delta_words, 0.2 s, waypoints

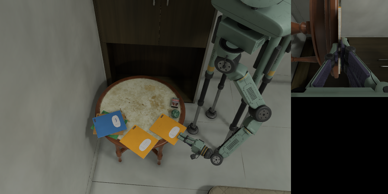R 220 1411 799, -81 -1 59, 1 -100 0, 4. Base. Camera 1933, 0 79 62, 100 0 0

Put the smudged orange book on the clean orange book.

R left 60 up 30 near 30 tipaway 0 close 4 B500500500
